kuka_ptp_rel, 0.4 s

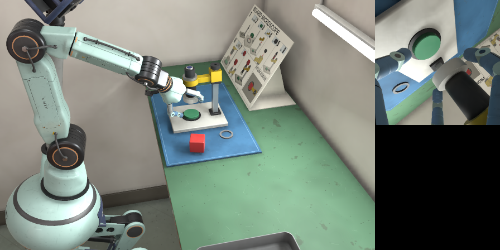R joints 5 -24 128 45 37 -69, 406 71 93, 54 36 -76, 63 43 65, 84, tips 0 -50 146, 43 25 147, -43 25 146. Torso joints 57. Base. Camera 160 -1113 852, 16 80 -58, 97 -22 -3

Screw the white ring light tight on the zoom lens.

PTP_REL {A1 -12.58, A2 -3.21, A3 2.88, A4 -33.65, A5 -12.46, A6 49.50}
GRIP(83.9)
